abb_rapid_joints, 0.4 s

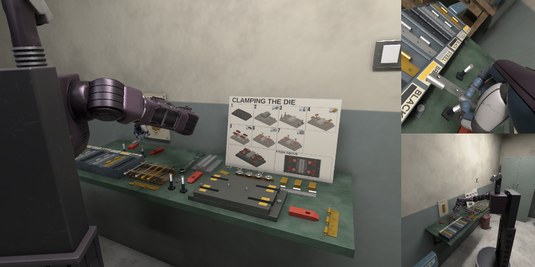R joints 56 41 -55 86 82 -63 -24, 554 -124 102, -2 6 -100, 54 84 4, 0, tips 15 29 90, 16 46 92, 6 37 53, -9 35 47, -18 35 43. Torso joints 711. Base. Camera -598 -399 469, 96 -1 -29, -2 -100 -5
MoveAbsJ [56.5,41.3,-55.0,85.7,82.3,-63.2,-24.5], vmax, fine, tool0;
g_MoveTo 0.0;
Set_thumb [14.5,29.2,90.0];
Set_index [15.9,46.0,91.6];
Set_middle [5.8,37.5,53.3];
Set_ring [-8.8,35.0,47.3];
Set_little [-18.2,34.9,42.6];
Set_torso [711.1];
Set_base [0.0,0.0,0.0];

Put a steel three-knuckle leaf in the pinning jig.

MoveAbsJ [58.6,28.2,-58.9,85.1,72.7,-62.2,-12.7], vmax, fine, tool0;
g_MoveTo 0.5;
Set_thumb [14.9,33.7,88.0];
Set_index [16.7,41.3,88.8];
Set_middle [5.8,37.5,53.2];
Set_ring [-8.9,35.2,47.2];
Set_little [-17.9,34.9,42.5];
Set_base [0.0,-0.1,0.0];
